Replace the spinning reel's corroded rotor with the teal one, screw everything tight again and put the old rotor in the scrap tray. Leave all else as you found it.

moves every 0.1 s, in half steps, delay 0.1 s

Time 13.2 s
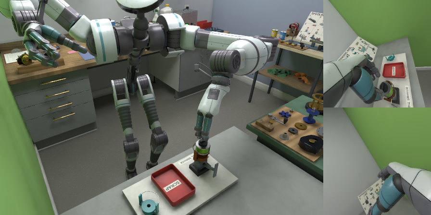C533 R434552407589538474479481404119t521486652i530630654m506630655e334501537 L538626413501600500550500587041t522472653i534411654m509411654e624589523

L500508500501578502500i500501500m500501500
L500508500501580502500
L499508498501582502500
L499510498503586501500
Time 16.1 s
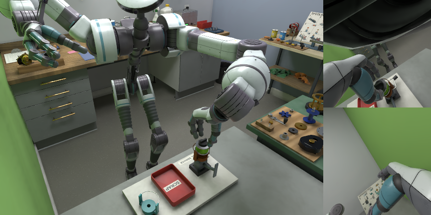C533 R434552407589538474479482404119t521486652i530630654m506630655e334501537 L538635413500600500553500415040t522473653i534412654m509412654e595582486

L500510500
L500510500
L500510500
L500510500
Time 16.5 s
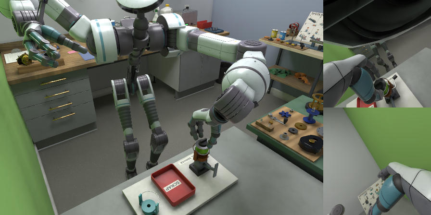C533 R434552407589538474479482404119t521486652i530630654m506630655e334501537 L538637413500600500553500415040t522473653i534412654m509412654e595584486

L500508500
L500500500
hold
hold
hold
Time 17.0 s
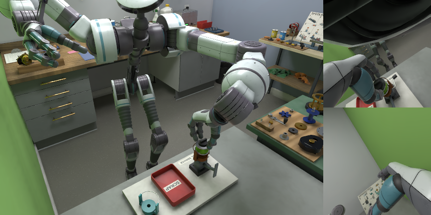C533 R434552407589538474479481404119t521486652i530630654m506630655e334501537 L538638413500600500553500415040t522473653i534412654m509412654e595584486

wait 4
Lt500499500i500501500m500501500
Lt500496500i500504500m500504500
hold
L500500500t500496500i500504500m500501500
Lt500497500i500504500m500498500
Lt500497500i500504500
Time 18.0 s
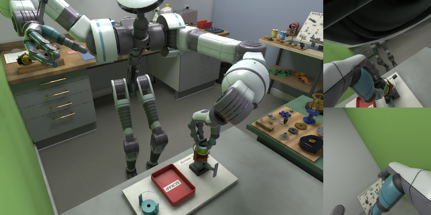C533 R434552407589538474479481404119t521486652i530630654m506630655e334501537 L538638413500600500553500415032t522469653i534416654m509415654e595584486

Lt499497500i500499500
Lt499500500i500499500
Lt500497500i500502500m500502500
Lt500495498i500504499m500503499
Lt501494498i499505499m500504499
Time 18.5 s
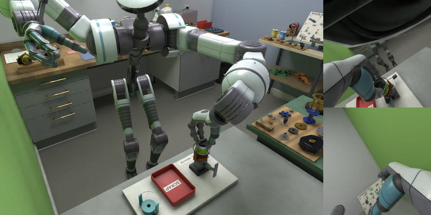C533 R434552407589538474479482404119t521486652i530630654m506630655e334501537 L538638413500600500553500415030t522466653i534417655m509414654e595584486

Lt500493498i499506498m500503499
Lt500492499m500503500
Lt501491499i499507499
Lt501490498
Lt501489497i499509498m500503499
Lt501488497i499510497m500504498
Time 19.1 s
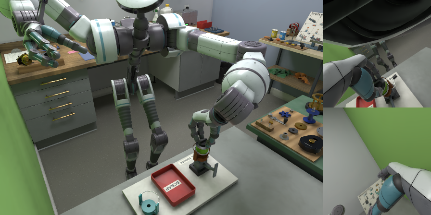C533 R434552407589538474479481404119t521486652i530630654m506630655e334501537 L538638413500600500553500415027t522464653i534417655m509417654e595584486

Lt501488497i499511497m500505498
Lt501486497
L500500500499498503500
L500500500501488502500t501485496i498511497m500505499
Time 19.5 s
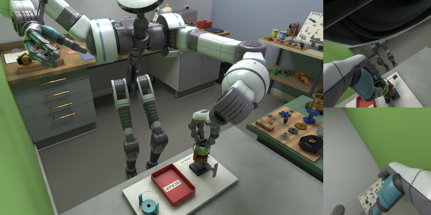C533 R434552407589538474479482404119t521486652i530630654m506630655e334501537 L538638413500600500554500416026t522464653i534417655m509418653e595584487

L500500500500478500500
L500500500500466500500
L500500500500456500500e531502528
L501500502500452500500t504485496i499508498m499507497
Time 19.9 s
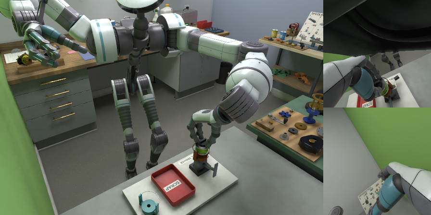C533 R434552407589538474479482404119t521486652i530630654m506630655e334501537 L538638413500600501572500431025t520464653i534420654m509417654e599585491

L501500502498448501500
L501502502498432501500m499507498e552500555
L501502502498416501500
L501500502498406501500e564490578
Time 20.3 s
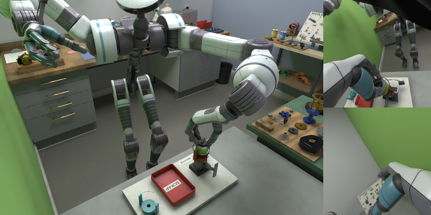C533 R434552407589538474479481404119t521486652i530630654m506630655e334501537 L538638413501600500597499474024t522464653i534420654m508418654e610585501

L501500502499404503500
L501502502498408504500e553474580
L501502502497414502500
L501502502498422501500
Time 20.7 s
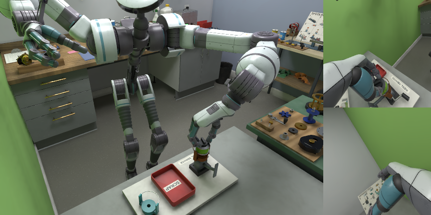C533 R434551407589538474479481404119t521486652i530630654m506630655e334501537 L538638413501600501591499541024t522463653i534420654m508418654e620579517

L499502503498430501500e522460543
Re501502502 L501502502498434501500
L501502502497436499500
L500502500497436499500e504472514
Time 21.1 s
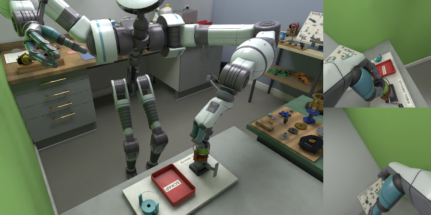C533 R434551407589538474479481404119t521486652i530630654m506630655e334501537 L538637413500600501560499580024t522463653i534420654m508418654e623569523

Re502500499 L499502503497438499500e505512504
Re499508503 L500502500499434498500e504550495
L500504500501426497500t501489497i499506499e495570477
Re499500503 L499504498499418498500
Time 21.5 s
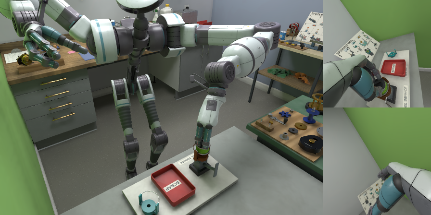C533 R434551407589538474479481404119t521486652i530630654m506630655e335500537 L538637414499600501514499599022t522462652i534421654m508418654e623576522

L499506498499410498500t501494499i499504500m501503499
L500504500501406497500t501497499i499502499m501502499
L499504498501404495500e446490418
L499506498501410495500t500498500i500502500m500502500
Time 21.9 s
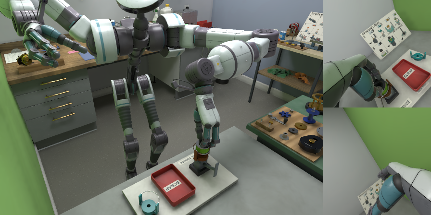C533 R434552407589538473479481404119t521486652i530630654m506630655e334501537 L537637414498600500448499586024t522463652i534420655m509418654e616577510

L497504499501430495500t500499500i500501500m499501500e447494432
L498504501502452496500t500499500i500500501m499500500
L501504502502472496500t500500499i500499500m500499500
L501504502502494496500t500501500
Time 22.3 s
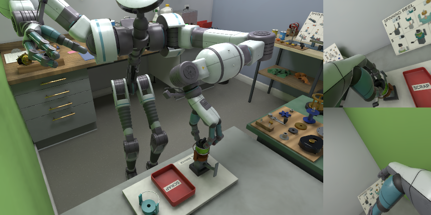C533 R434552407589538474479482404119t521486652i530630654m506630655e335501537 L537637413499600499420499559026t521464653i535419655m508417654e608577500

L501504502502524496500i500498500m500499500e515494517
L504504502502552499500t500504501i500495500m500496500
L504502502500580500500t500507500i499492499m500494500e554502570
L504500502500596500500t500507500i499492499
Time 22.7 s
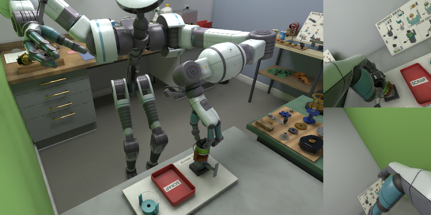C533 R434552407589538474479482404119t521486652i530630654m506630655e334501537 L537638413500600500445500583033t521468653i534415655m509413654e614577508

L504500502498598501500t500504500i499495499m500499500e554508582
L504500500499594503500t500501500i499500500e545492573
L504498500499584503500i500502500m500502500e532492556
Re502498499 L502498499499574503500i500503500e518474538
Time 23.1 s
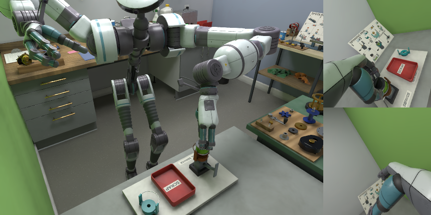C533 R434552407589538474479481404119t521486652i530630654m506630655e334502537 L538638414501600501510499600040t521472653i533411654m509412654e622576521

L502500499499568503500e509468523
L503498498499566503500
L504504500499566503500e505518504
L503502498499568503500
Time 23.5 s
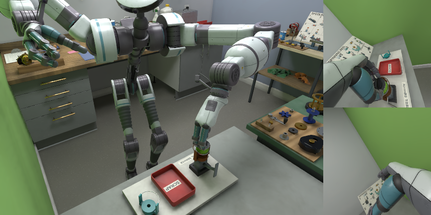C533 R434552407589538474479481404119t521486652i530630654m506630655e334501537 L538638414501600500556500583038t521472653i533413654m509412654e624573524

L502500496501570502500
L501500497501572502500e487536471
L499502498501574502500
L501500497501580502500
